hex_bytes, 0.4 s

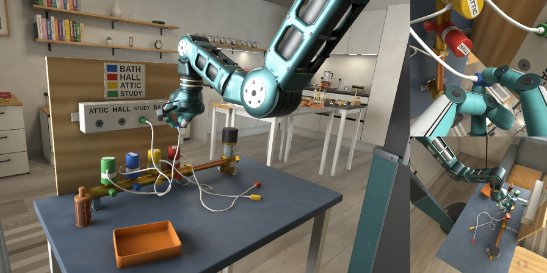R -69 185 815, -25 74 63, -25 -67 69, 21, tips 0 30 106, 12 7 151, -12 7 150. Base. Camera 395, 1 25 97, 100 -6 0

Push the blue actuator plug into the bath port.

88596A8E48C5A0E4D8E1C800800800800800800800800800800800800
